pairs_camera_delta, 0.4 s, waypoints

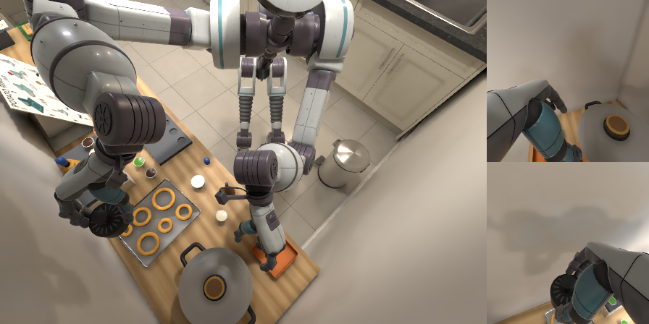R -295 118 488, 0 75 66, -100 4 -5, 66, tips 21 14 153, 29 101 154, 6 100 154. L 23 242 617, -33 66 68, -69 -66 31, 51, tips 22 -9 153, 22 -107 154, 8 -54 93. Base. Camera 1736, 2 -43 -90

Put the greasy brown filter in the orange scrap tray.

R: position x=+0 y=+0 z=-1 grip=-15 thumb thumb_x=+3 thumb_y=+39 thumb_z=-7 index index_x=-1 index_y=-26 index_z=-4 middle middle_x=+1 middle_y=-13 middle_z=-3 | L: position x=-66 y=+47 z=-36 rotation rx=+1.1 ry=+3.8 rz=+8.2 grip=-1 thumb thumb_x=+0 thumb_y=+0 thumb_z=+0 index index_x=+0 index_y=+0 index_z=+0 middle middle_x=+0 middle_y=+1 middle_z=+0 | base forward=+0 left=+0 turn_left=+0.0
